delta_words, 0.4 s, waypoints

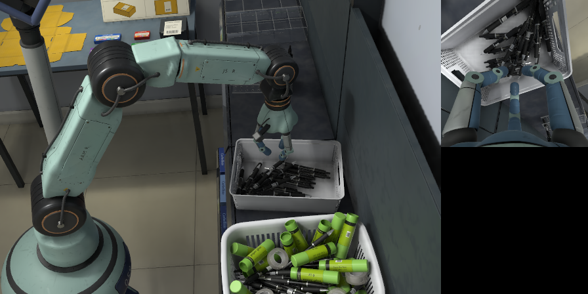R 70 893 899, 0 100 -2, -44 1 90, 29, tips 0 -21 147, 20 11 147, -20 12 147. Base. Camera 1012, -6 69 72, 100 8 0

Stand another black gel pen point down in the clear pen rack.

R left 4 up 13 tipaway 1 close 1t500500500i499500500m500499500 B500500500
